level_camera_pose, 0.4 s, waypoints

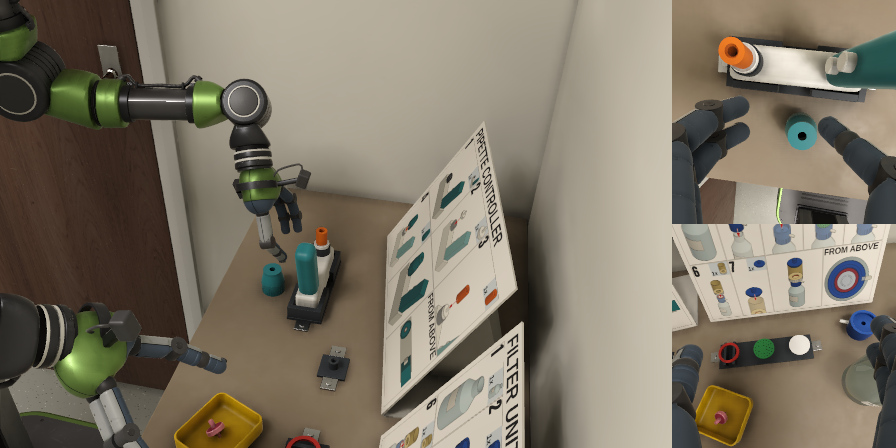R -148 583 440, 74 65 -19, -25 0 -97, 126, tips 0 -75 146, 12 74 147, -12 74 147. L -79 727 914, 31 95 2, -18 8 -98, 53, tips 0 36 145, 12 -35 147, -12 -35 147. Base. Camera 828, 1 60 80, 100 -1 0
R463646360574565481475500403126t500500500i500500500m500500500 L480682478531595502482508402053t500500500i500500500m500500500 B500500500

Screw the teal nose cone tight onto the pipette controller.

L474689474500600500492500400054m500499500
